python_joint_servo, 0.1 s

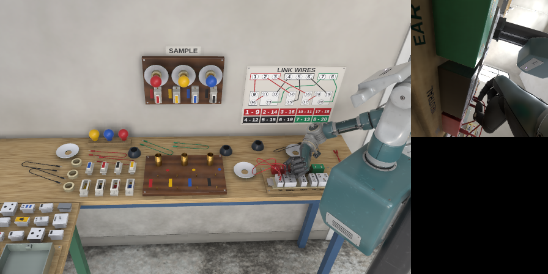R joints 64 69 -101 94 -20 66 -14, 406 -162 914, 40 83 -40, -90 44 1, 0, tips 17 36 107, 19 55 110, 6 46 62, -10 43 56, -22 42 51. Torso joints 753. Base. Camera -174 769 1916, 59 -51 -63, -63 -77 3
arm.servo_j([1.117, 1.200, -1.757, 1.637, -0.357, 1.159, -0.253])
arm.gripper.move(0.000)
arm.move_thumb(0.017, 0.036, 0.107)
arm.move_index(0.019, 0.055, 0.110)
arm.move_middle(0.006, 0.046, 0.062)
arm.move_ring(-0.010, 0.043, 0.056)
arm.move_little(-0.022, 0.042, 0.051)
torso.move(0.753)
base.move(0.000, 0.000, 0.000)

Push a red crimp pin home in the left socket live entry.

arm.servo_j([1.284, 1.186, -1.825, 1.723, -0.587, 1.116, 0.159])
arm.gripper.move(0.003)
arm.move_thumb(0.017, 0.035, 0.107)
arm.move_index(0.018, 0.059, 0.109)
arm.move_middle(0.006, 0.045, 0.067)
arm.move_ring(-0.010, 0.042, 0.059)
arm.move_little(-0.022, 0.041, 0.053)
